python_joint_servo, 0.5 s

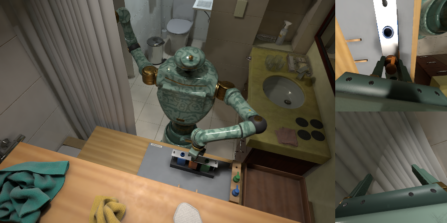R joints 101 140 -13 111 -97 77 14, 108 -548 674, 87 -48 14, -40 -85 -35, 110. L joints 112 38 -104 110 -111 97 -68, 458 156 153, 0 0 -100, -95 31 0, 33. Torso joints 300. Base. Camera 1043 144 1213, -62 -17 -76, -28 96 2
right.servo_j([1.762, 2.437, -0.229, 1.930, -1.700, 1.337, 0.248])
right.gripper.move(0.110)
left.servo_j([1.954, 0.671, -1.817, 1.915, -1.945, 1.695, -1.192])
left.gripper.move(0.033)
torso.move(0.300)
base.move(0.000, 0.000, 0.000)

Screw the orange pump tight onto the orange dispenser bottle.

left.servo_j([1.955, 0.671, -1.817, 1.918, -1.944, 1.695, -1.198])
left.gripper.move(0.048)
